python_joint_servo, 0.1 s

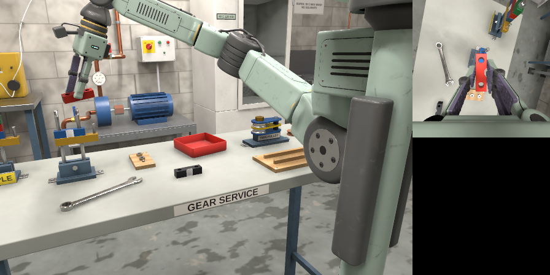R joints 9 111 -72 67 104 -92 144, 772 342 245, 16 35 -93, 97 13 21, 21. Torso joints 612. Base. Camera -57 425 336, 84 -46 -29, -49 -87 -2
arm.servo_j([0.159, 1.936, -1.259, 1.164, 1.821, -1.600, 2.519])
arm.gripper.move(0.021)
torso.move(0.612)
base.move(0.000, 0.000, 0.000)

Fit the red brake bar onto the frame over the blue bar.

arm.servo_j([0.083, 1.905, -1.260, 1.015, 1.855, -1.599, 2.631])
arm.gripper.move(0.000)
